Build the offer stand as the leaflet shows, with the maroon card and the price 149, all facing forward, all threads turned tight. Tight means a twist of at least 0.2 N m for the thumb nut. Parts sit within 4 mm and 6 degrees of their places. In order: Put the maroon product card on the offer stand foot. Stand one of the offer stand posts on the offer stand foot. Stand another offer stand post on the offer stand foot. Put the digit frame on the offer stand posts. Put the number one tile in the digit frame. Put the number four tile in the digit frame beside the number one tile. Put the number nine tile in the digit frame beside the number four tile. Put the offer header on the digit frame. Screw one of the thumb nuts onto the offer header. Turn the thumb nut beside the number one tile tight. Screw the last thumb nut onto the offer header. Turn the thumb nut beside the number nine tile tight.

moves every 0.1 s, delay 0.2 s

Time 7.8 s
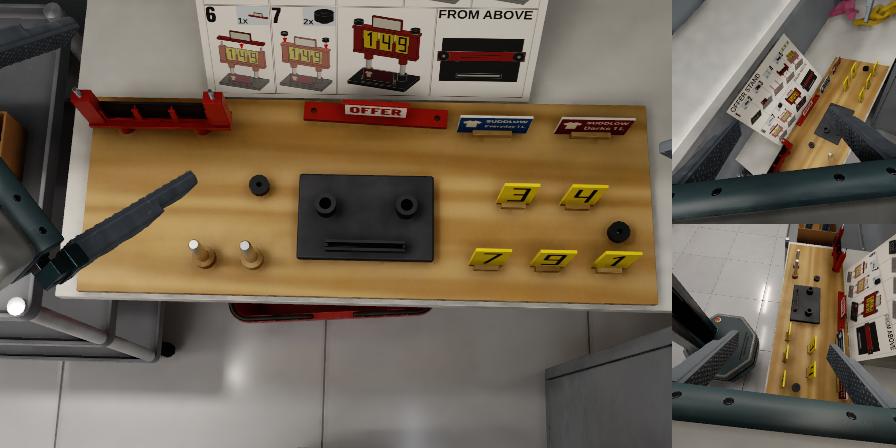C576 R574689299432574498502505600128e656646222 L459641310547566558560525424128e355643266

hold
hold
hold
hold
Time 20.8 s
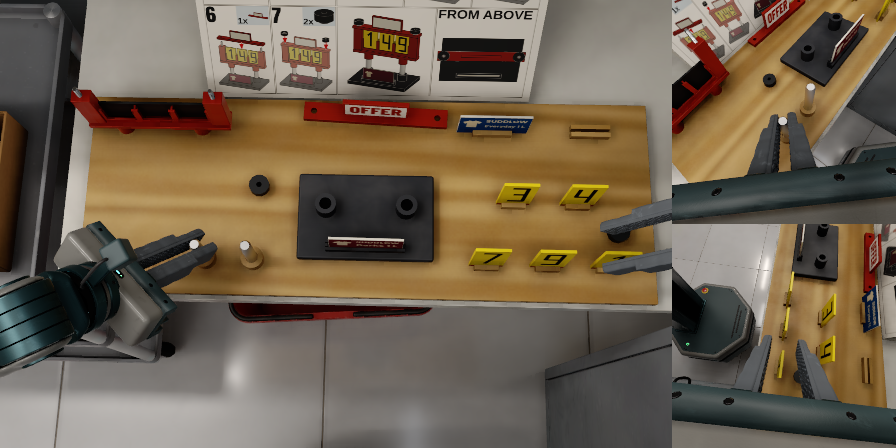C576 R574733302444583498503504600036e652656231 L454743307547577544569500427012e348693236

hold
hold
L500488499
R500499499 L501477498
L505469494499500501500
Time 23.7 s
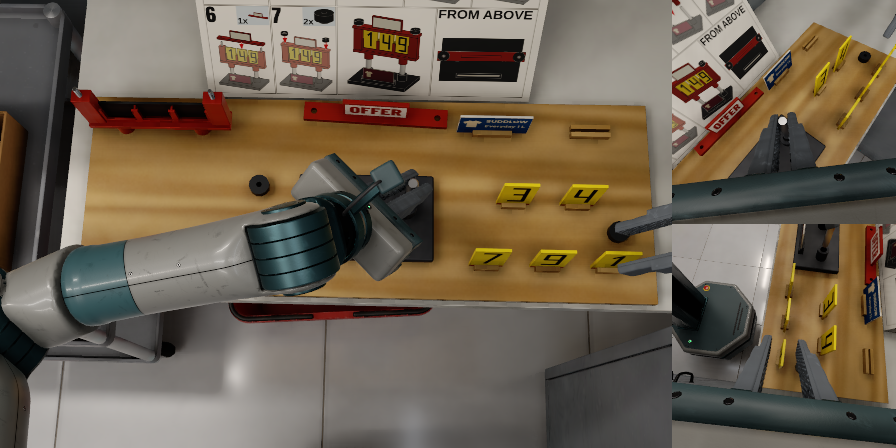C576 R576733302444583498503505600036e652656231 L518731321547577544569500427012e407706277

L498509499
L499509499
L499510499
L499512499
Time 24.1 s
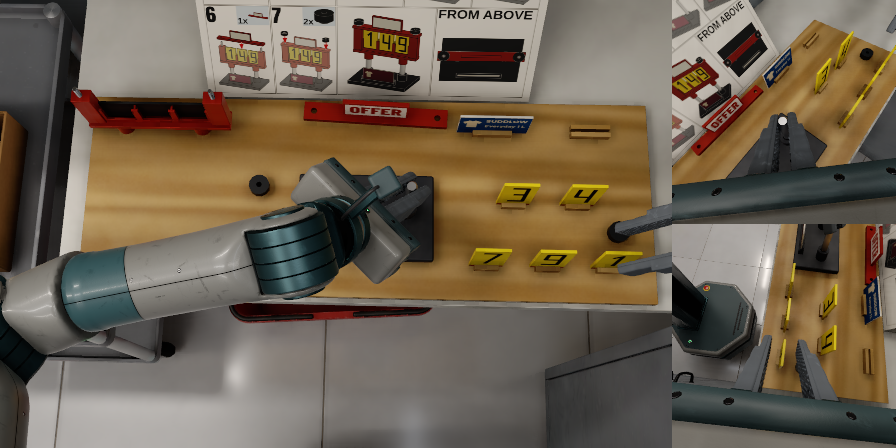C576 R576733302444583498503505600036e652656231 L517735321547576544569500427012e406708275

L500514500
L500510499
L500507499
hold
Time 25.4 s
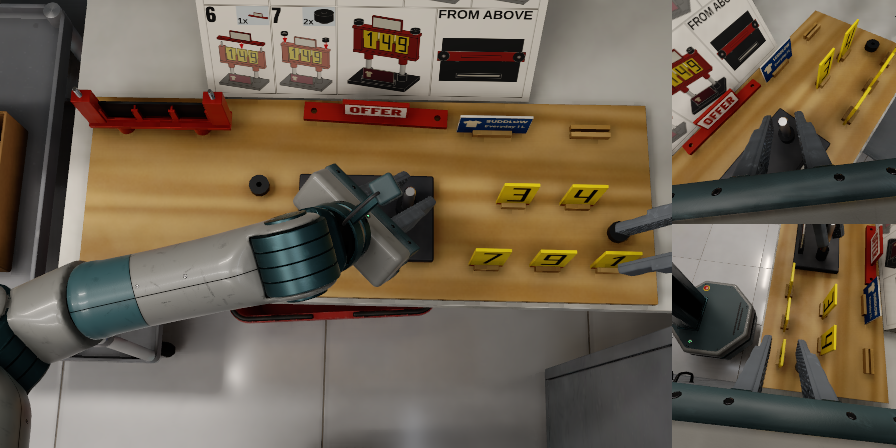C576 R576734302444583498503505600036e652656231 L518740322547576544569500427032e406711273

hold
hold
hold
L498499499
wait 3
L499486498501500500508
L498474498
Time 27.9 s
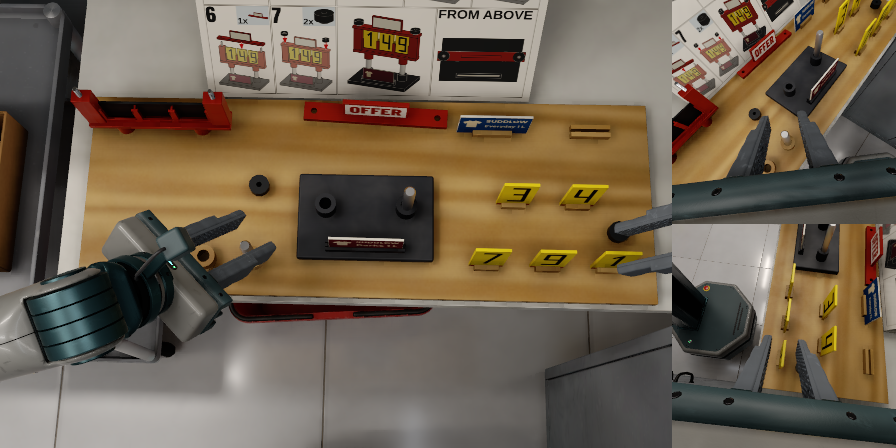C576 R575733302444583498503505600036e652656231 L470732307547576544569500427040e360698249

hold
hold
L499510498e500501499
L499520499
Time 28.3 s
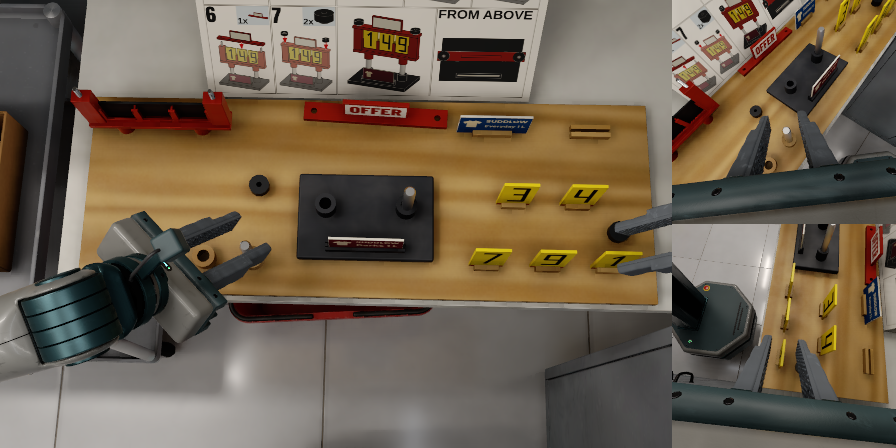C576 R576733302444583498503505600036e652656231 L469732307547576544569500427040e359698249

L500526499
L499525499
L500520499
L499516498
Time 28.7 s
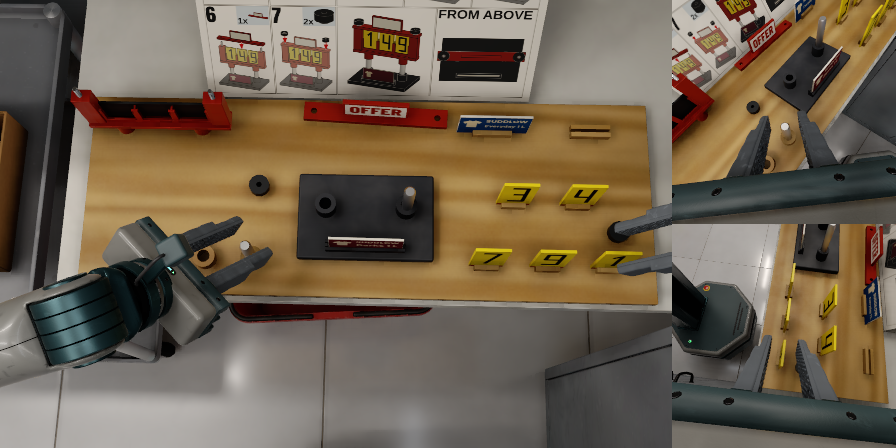C576 R575733302444583498503505600036e652656231 L469739307547576544569500427040e359700247

hold
L499505499
hold
L500500499500500500460
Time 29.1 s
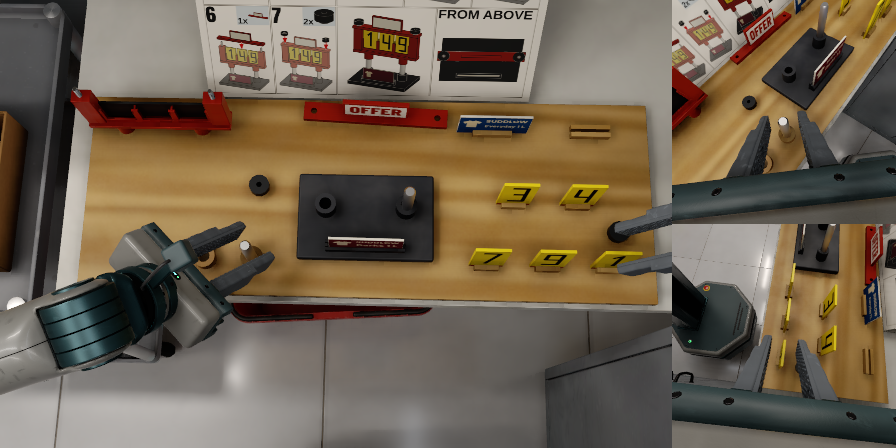C576 R575733302444583498503505600036e652656231 L469743307547576544569500427040e359702245

hold
hold
hold
hold
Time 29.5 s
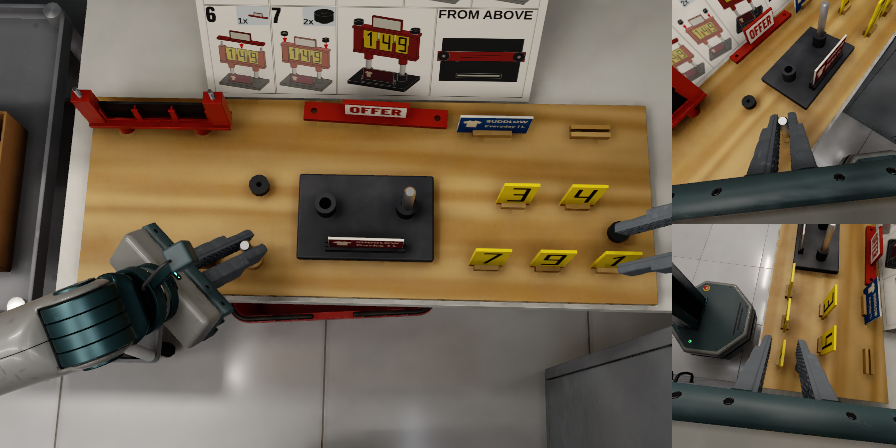C576 R576733302444583498503505600036e652656231 L469743307547576544569500427012e359702245

hold
L499488499
L500476500
L505467503
L513464509
L526464517e527492539
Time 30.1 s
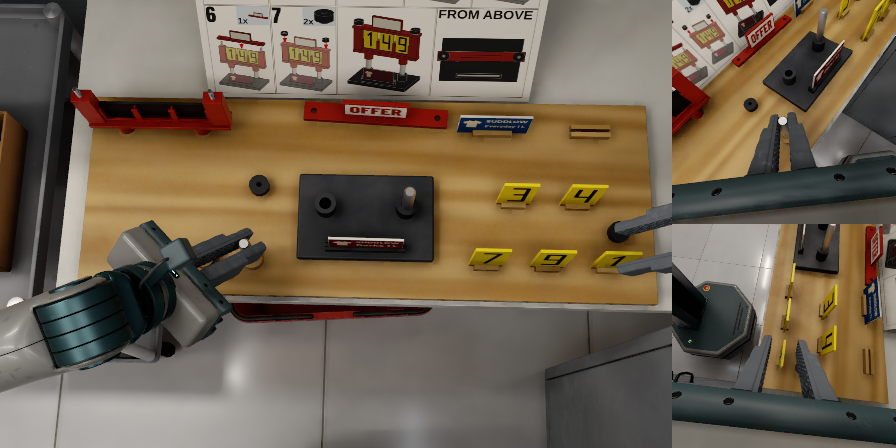C576 R575733302444583498503505600036e652656231 L469739307547576544569500427012e359701246

L537467525
L545478530
L548491531
L541505526
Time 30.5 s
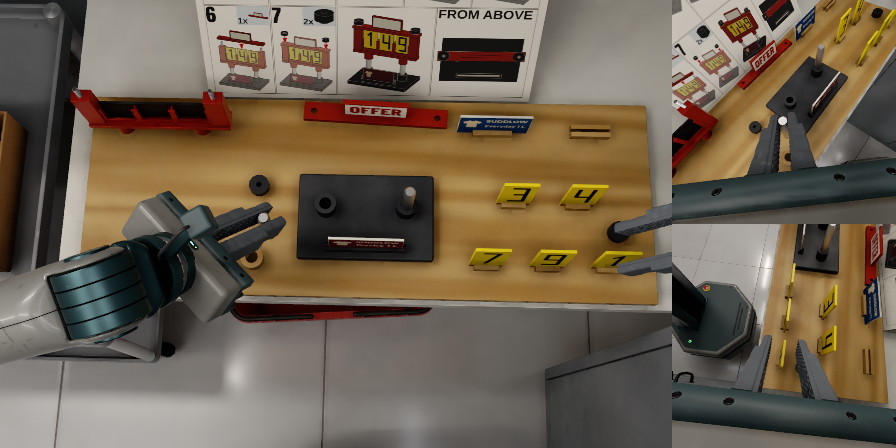C576 R575733302444583498503505600036e652656231 L478728313547577544569500427012e366699256

L531514519
L518514511
hold
L502503501
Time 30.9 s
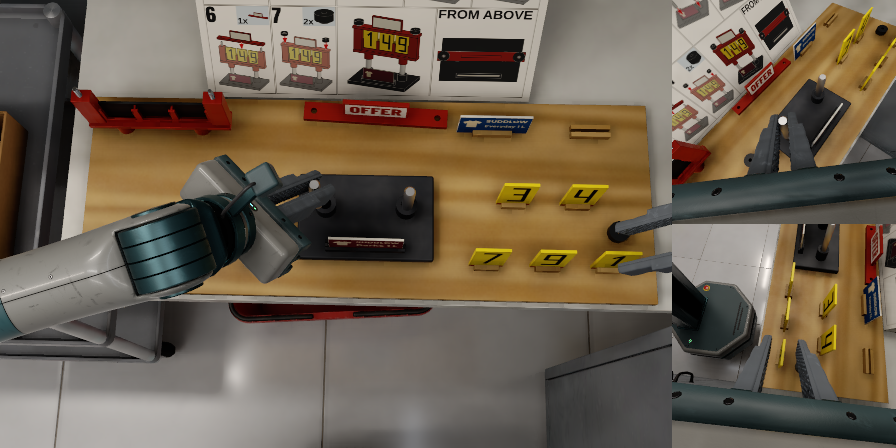C576 R576734302444583498503505600036e652656231 L491731321547577544569500427012e382702267

hold
hold
hold
L499503500
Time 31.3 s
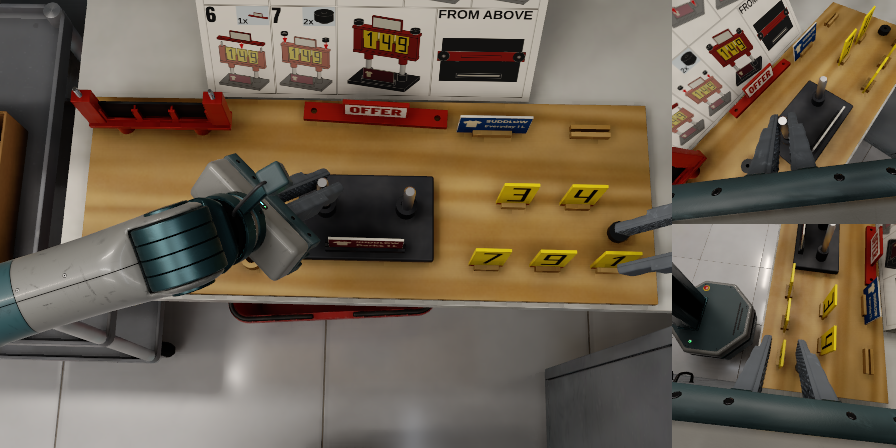C576 R576733302444583498503505600036e652656231 L492732322547576544569500427012e383703267

L499506500
L499508500
L499508499
L499508499
L499510499
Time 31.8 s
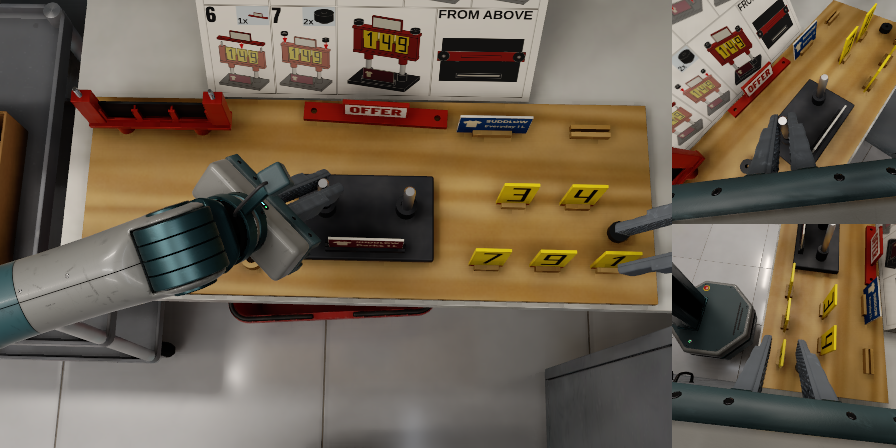C576 R576733302444583498503505600036e652656231 L492734322547577544569500427012e383704266

L499511499
L499512499
L499510499
L499508499
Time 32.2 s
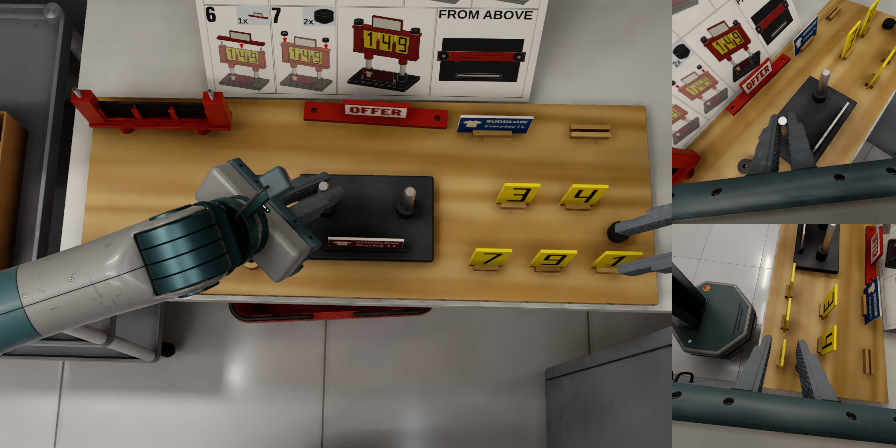C576 R576733302444583498503505600036e652656231 L492737322547576544569500427012e383705265

hold
hold
hold
L499500499500500500520
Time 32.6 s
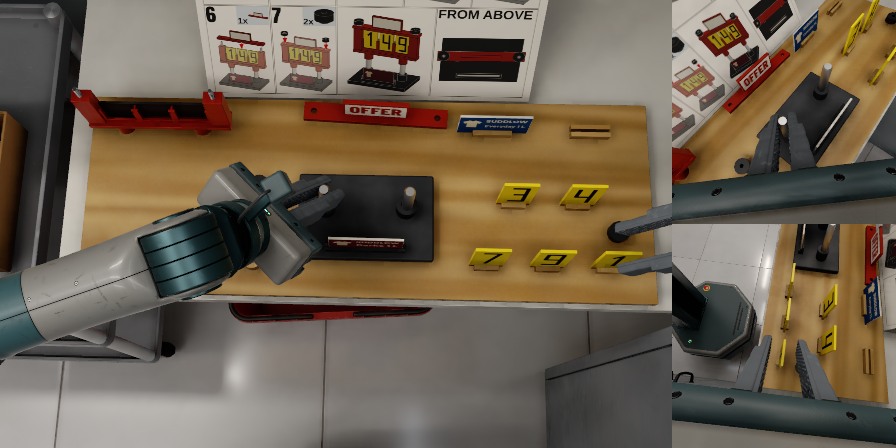C576 R576733302444583498503505600036e652656231 L492740322547576544569500427012e383707264

hold
L499499499
hold
hold
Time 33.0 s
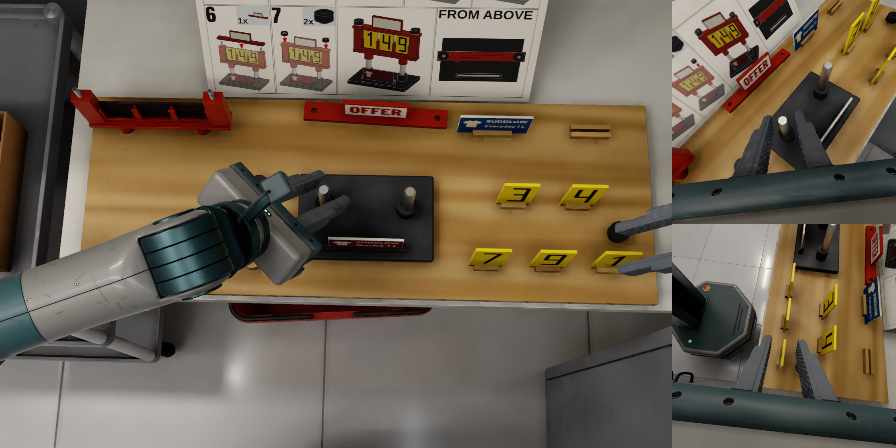C576 R576733302444583498503505600036e652656231 L492740322547577544569500427032e383707264

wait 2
L499487499500500500497
L499474499500501500497
L498465499500504500500e496478515
L495463500500508501500
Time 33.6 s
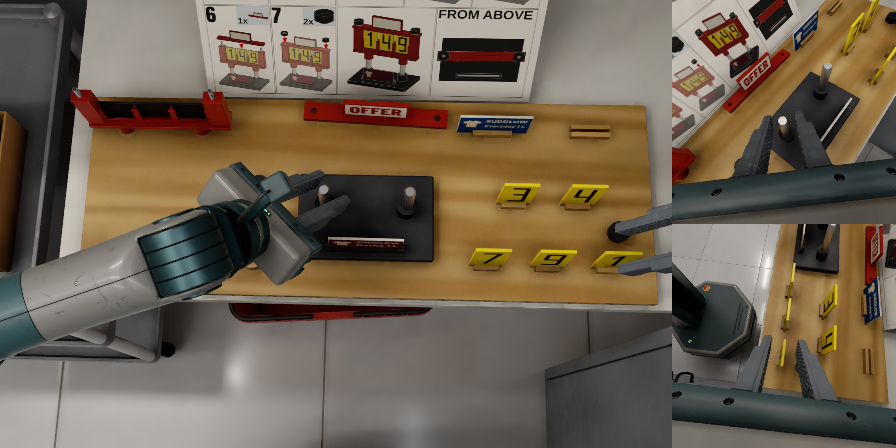C576 R576733302444583498503505600036e652656231 L492739322547577544569500427029e383707264

L487464505499514501500
L478465510498519502500
L466469517498521502500
L456473522498523501500
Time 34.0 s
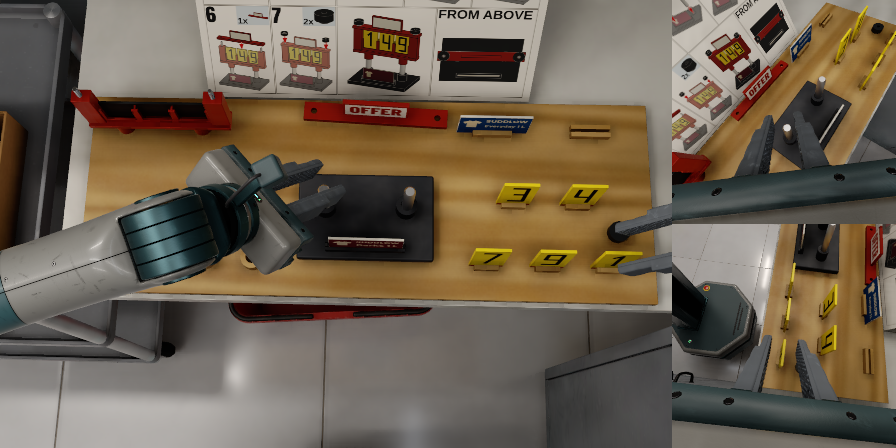C576 R576733302444583498503505600036e652656231 L491728323549577541563501422029e380699269

L449480525499522501500
L445486528499522501500
L443495529500521501500
L442503530500520502500
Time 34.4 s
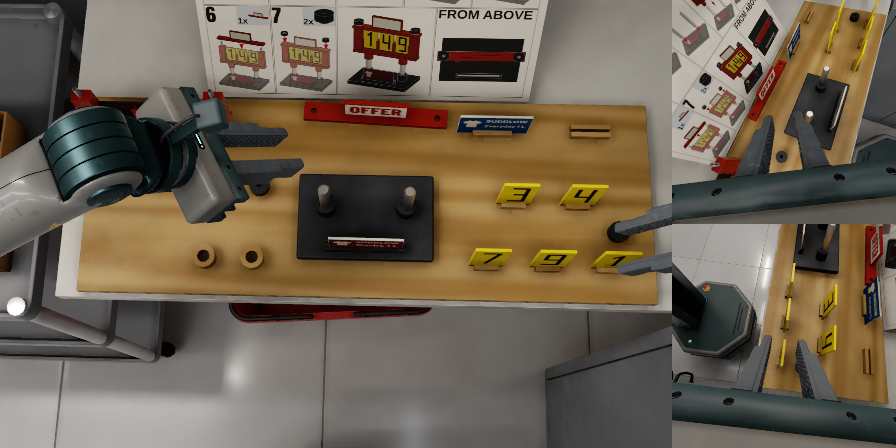C576 R576733302444583498503505600036e652656231 L479720329555579526542500409029e370686269

L443512529500519502500
L444519529500518502500
L447527527500518502500
L450531525500516502500
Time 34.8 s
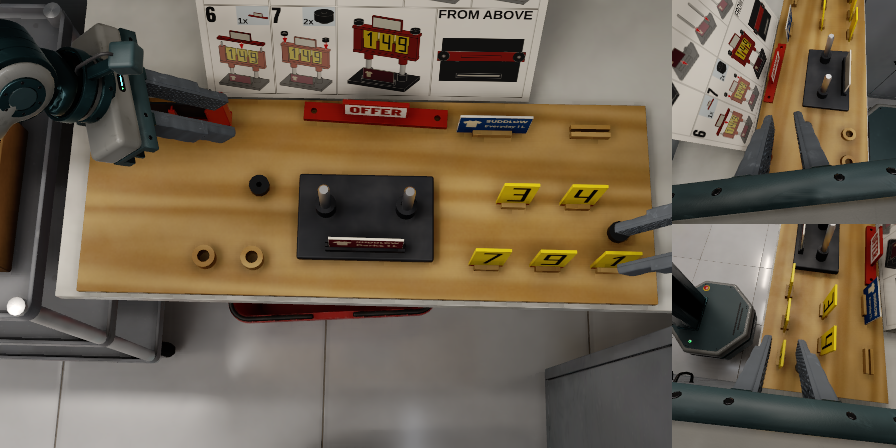C576 R576733302444583498503505600036e652656230 L459721341558581511519500402029e366680268

L457531520500514502500
L466527516500511502500
L478518509
hold
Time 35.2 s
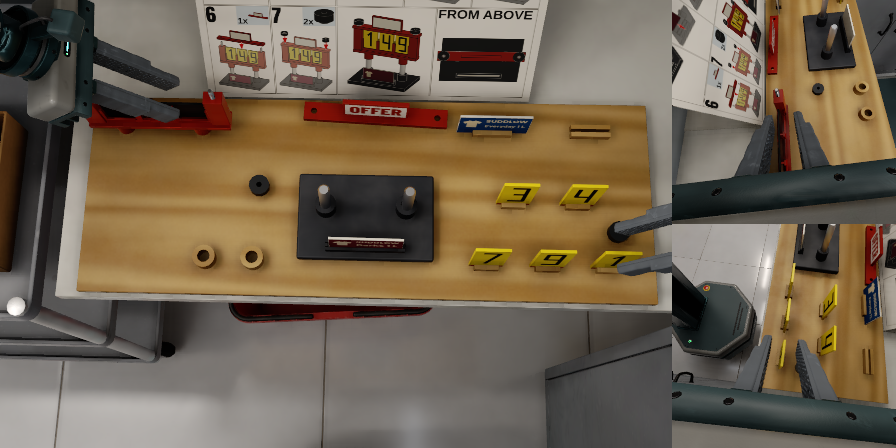C576 R575733302444583498503505600036e652656230 L443731349558581500501499400029e370681271

L496503500501501501500
L499501499
hold
hold
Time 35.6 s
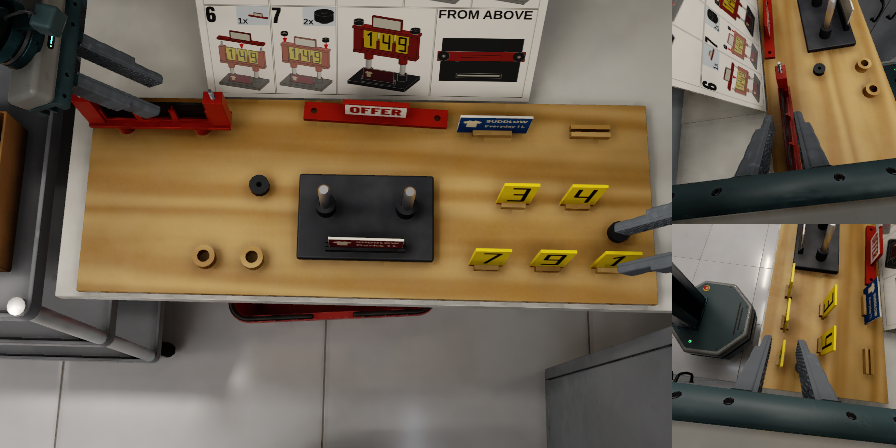C576 R575733302444583498503505600036e652656230 L439734351558582498497499400029e371681272

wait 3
L500499499
hold
hold
L499508499
L499517499
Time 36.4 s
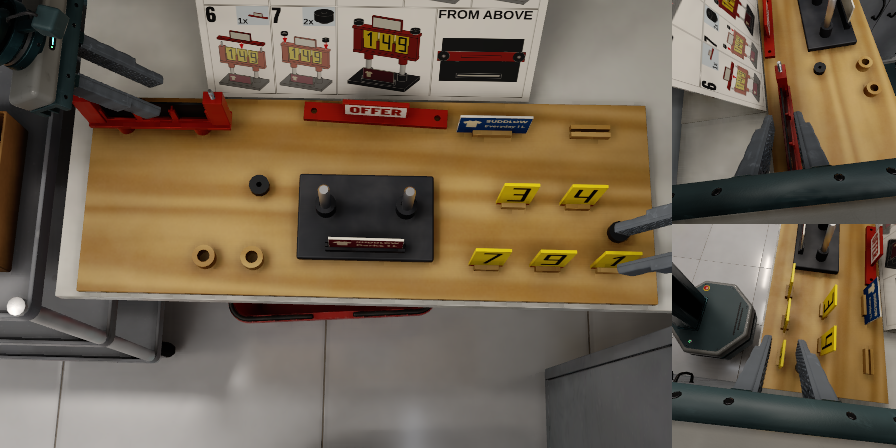C576 R575733302444583498503505600036e652656230 L439734351557582498497500400029e371681272

L499521499
L499518499
L499511499
hold
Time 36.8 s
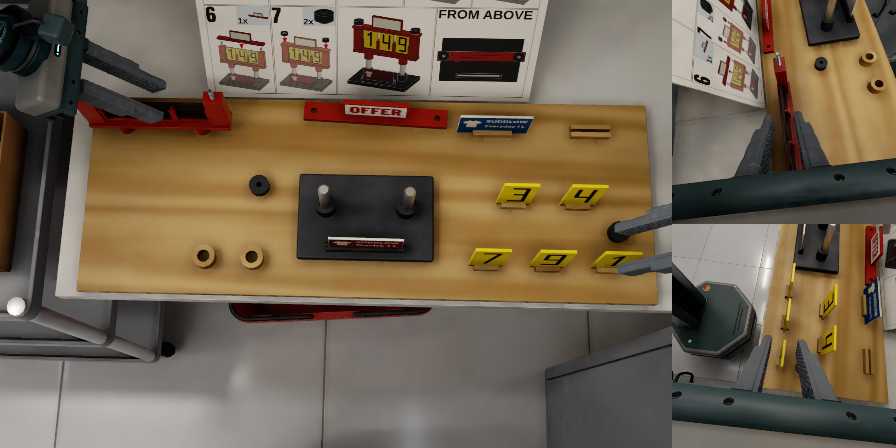C576 R575733302444583498503505600036e652656230 L439740351557582498497500400029e372684272

hold
L500500499500500500471
hold
hold
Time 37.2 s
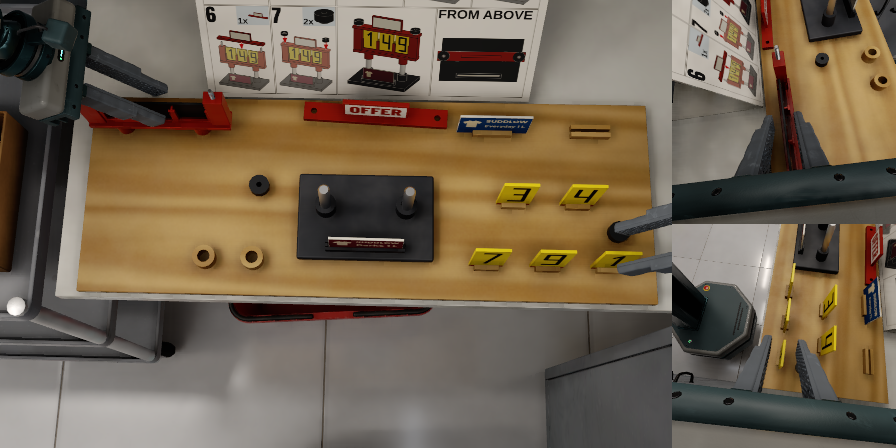C576 R575733302444583498503505600036e652656230 L439742351557582498497500400011e372684272

hold
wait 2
L500487499
L501476498
L507467495
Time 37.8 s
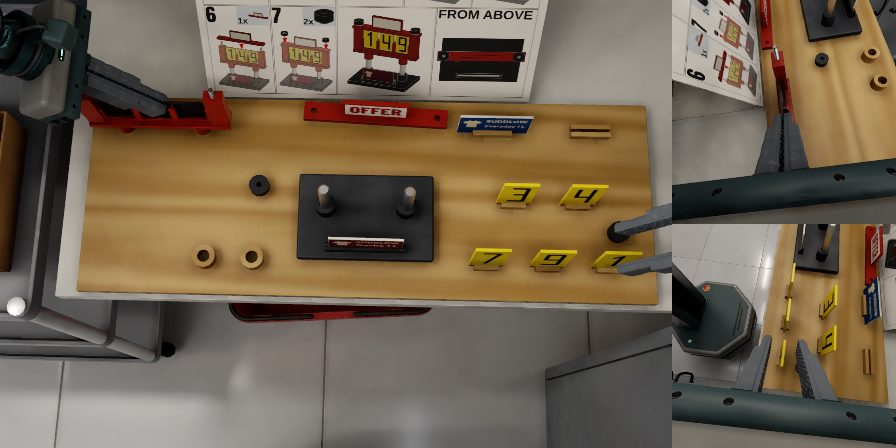C576 R575733302444583498503505600036e652656230 L439742351557582498497499400002e372684272

L515465491
L528464484
L540464479
L549464474
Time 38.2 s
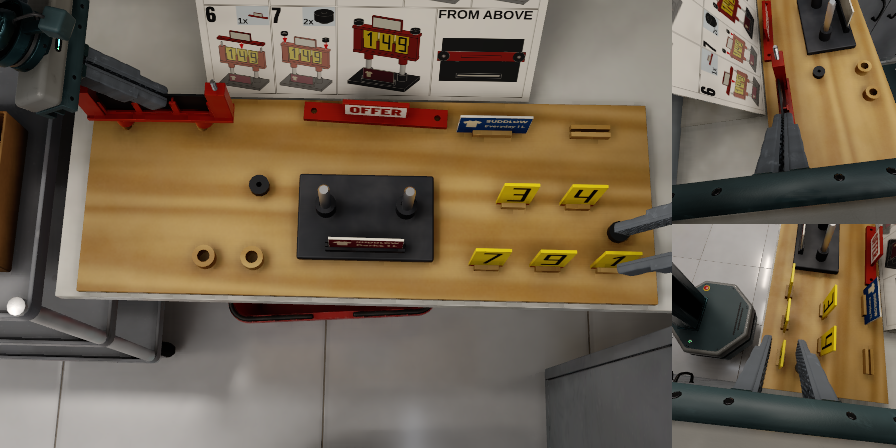C576 R575733302444583498503505600036e652656230 L443731349557582498497500400002e370680272

L553465472
L555466471
L557469471
L559472471
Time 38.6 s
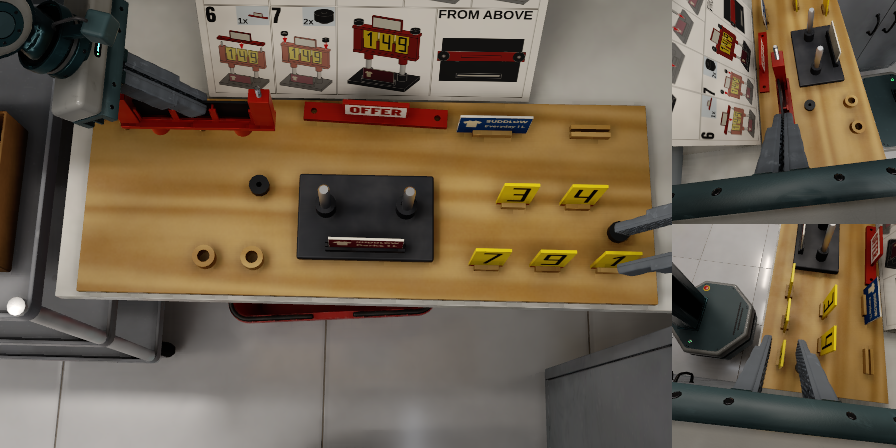C576 R576733302444583498503505600036e652656230 L460720341557582498497500400002e372678274

L560477471
L562483471
L563489472
L563495473500500499500
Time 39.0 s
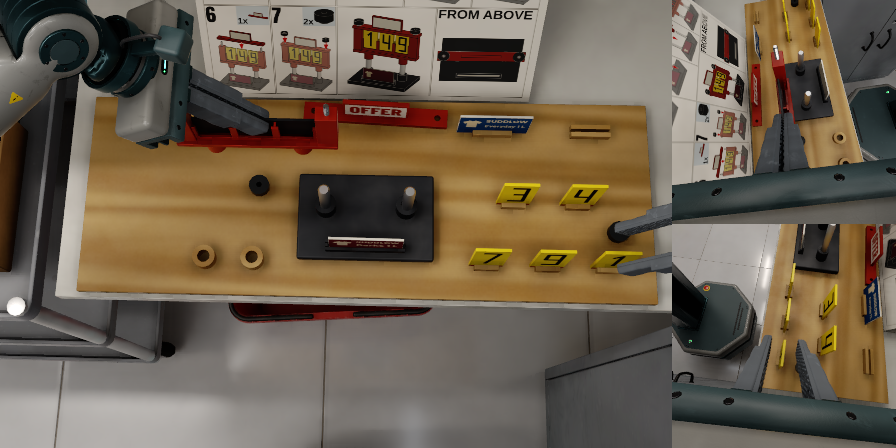C576 R576733302444583498503505600036e652656230 L479713332557582498497500400002e378677279

L561501473
L551508477
L539512482
L523510489
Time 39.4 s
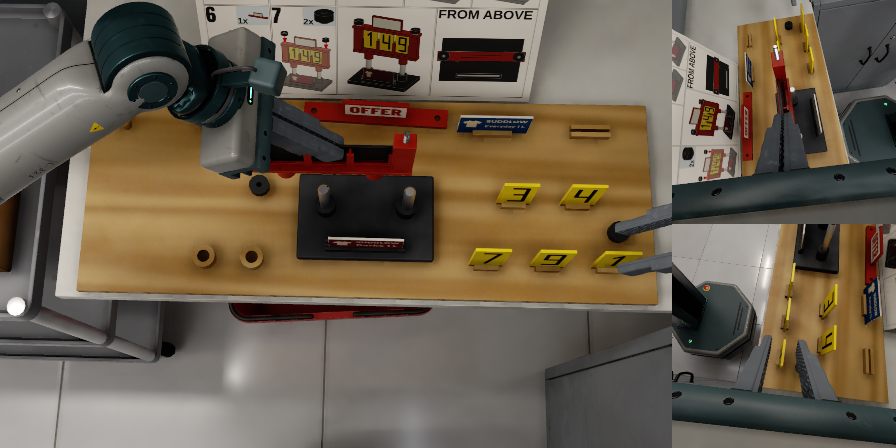C576 R576733302444583498503505600036e652656230 L497712325557582498497500400002e386679283

hold
hold
hold
L499499498
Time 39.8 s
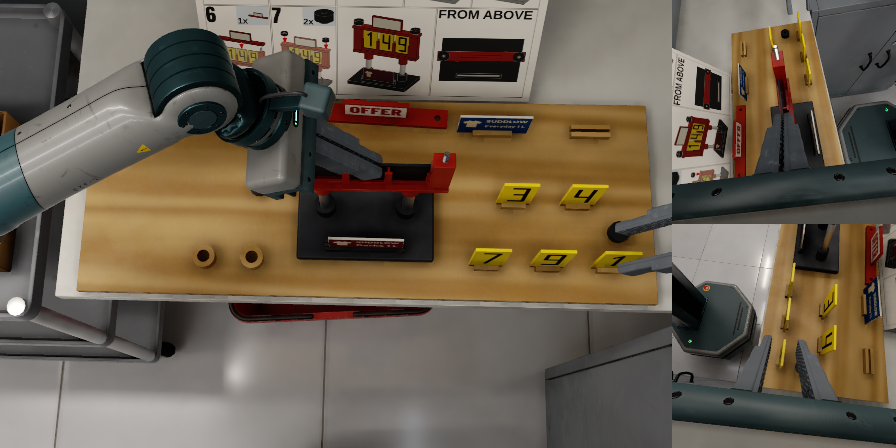C576 R576733302444583498503505600036e652656230 L505715321557582498497500400002e393682285

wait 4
L498499498
hold
hold
hold
L498503499
L498506499
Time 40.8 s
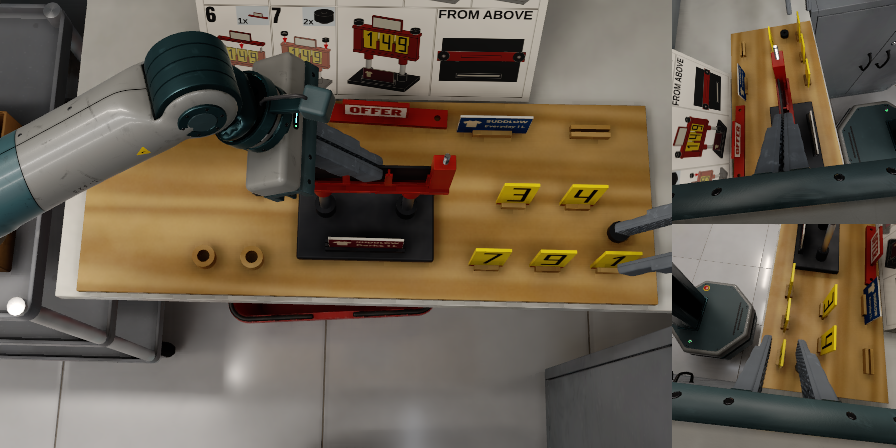C576 R576733302444583498503505600036e652656230 L505716321557582498497500400002e393682285

L498509499
L499509498
L499509498
L499509499
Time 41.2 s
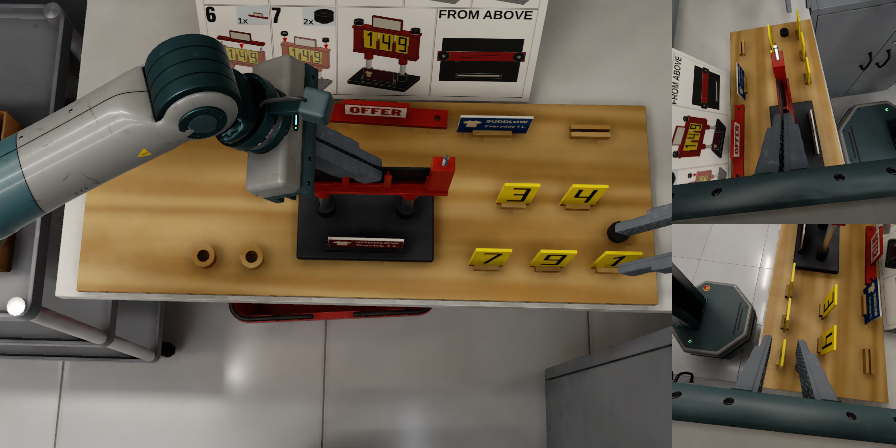C576 R576733302444583498503505600036e652656230 L505717321557582498497500400002e392683285

L499509499
L499509499
L499508499
L499507499
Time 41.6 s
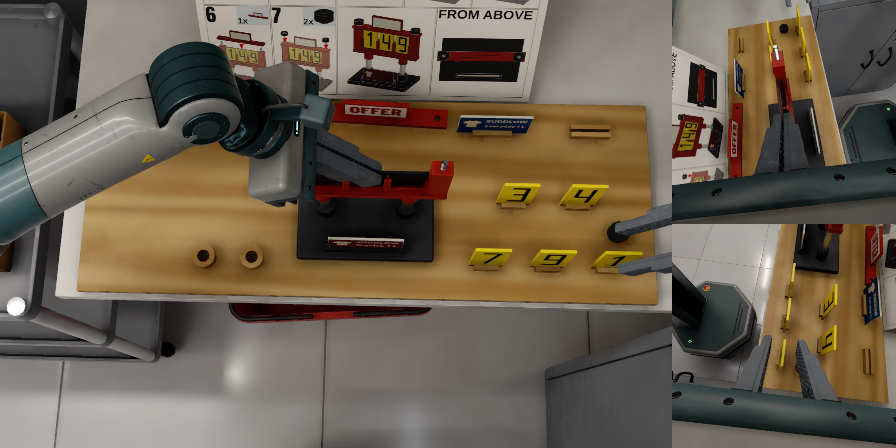C576 R576733302444583498503505600036e652656230 L505721321557582498497500400002e392685284

hold
hold
hold
L499501499500500500522
